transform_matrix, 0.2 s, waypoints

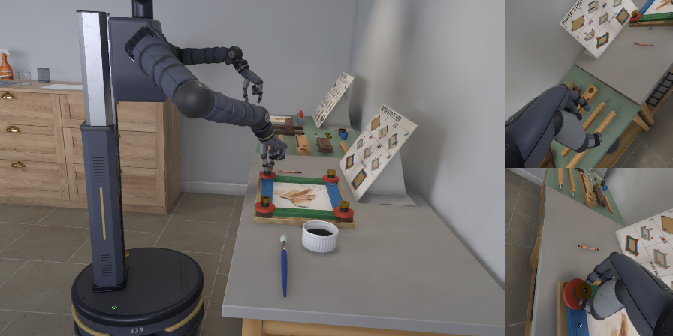R 474 -222 66, 2 1 -100, 73 69 2, 13, tips 11 24 124, 17 59 126, 6 45 63, -10 41 57, -22 42 52. L 514 302 223, 1 0 -100, -82 57 0, 28, tips 15 -17 125, 15 -77 126, 6 -43 74, -10 -40 66, -21 -39 60. Base. Camera 121 -1543 501, 20 93 -31, 98 -20 4
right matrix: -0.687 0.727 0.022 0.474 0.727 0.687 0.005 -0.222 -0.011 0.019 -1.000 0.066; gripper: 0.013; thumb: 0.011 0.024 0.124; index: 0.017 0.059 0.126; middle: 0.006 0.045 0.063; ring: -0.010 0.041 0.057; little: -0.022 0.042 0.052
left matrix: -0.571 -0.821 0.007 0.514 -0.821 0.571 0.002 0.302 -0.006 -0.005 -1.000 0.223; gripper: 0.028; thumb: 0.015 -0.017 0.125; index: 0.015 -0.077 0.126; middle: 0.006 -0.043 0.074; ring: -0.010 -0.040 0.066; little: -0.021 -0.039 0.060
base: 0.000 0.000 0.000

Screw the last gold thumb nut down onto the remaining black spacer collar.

right matrix: -0.685 0.728 0.018 0.471 0.728 0.685 0.002 -0.222 -0.011 0.015 -1.000 0.067; gripper: 0.000; thumb: 0.021 0.046 0.117; index: 0.021 0.033 0.115; middle: 0.006 0.045 0.062; ring: -0.011 0.042 0.056; little: -0.022 0.042 0.051
left matrix: -0.571 -0.821 0.008 0.514 -0.821 0.571 0.002 0.302 -0.006 -0.005 -1.000 0.224; index: 0.016 -0.077 0.125; little: -0.021 -0.040 0.060
